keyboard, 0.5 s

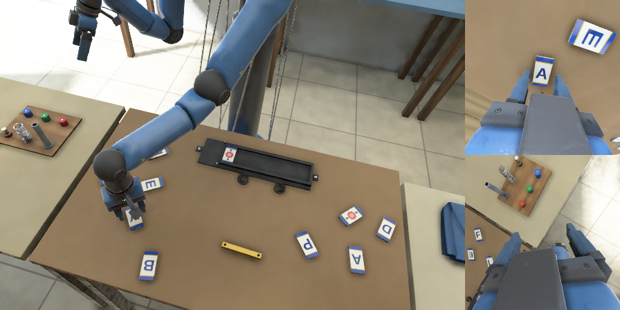R -469 628 890, -39 88 -27, -43 8 90, 94. L -239 802 395, 0 100 0, 91 0 42, 50. Base. Camera 843, 5 80 60, 100 -6 0

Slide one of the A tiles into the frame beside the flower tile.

L> a1 f25 s3
